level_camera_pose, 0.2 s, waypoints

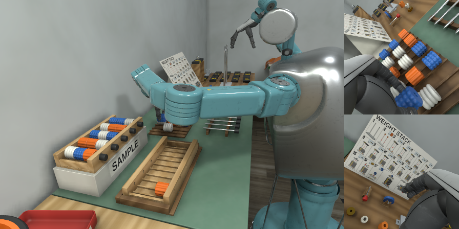R 371 130 1247, 0 100 0, -80 0 60, 96, tips 15 -12 123, 21 106 124, 4 106 125. L -70 359 886, -1 100 0, -33 0 -94, 17, tips 15 -25 124, 15 -70 125, 7 -44 68. Base. Camera 447, -3 37 93, 100 7 0
R593533562500600500420500560096t500500500i500500500m500500500 L482590471499600500467500406017t500500500i500500500m500500500 B500500500

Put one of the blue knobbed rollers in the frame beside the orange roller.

L488589461499600500467500406002t502479494i503522493m500500498
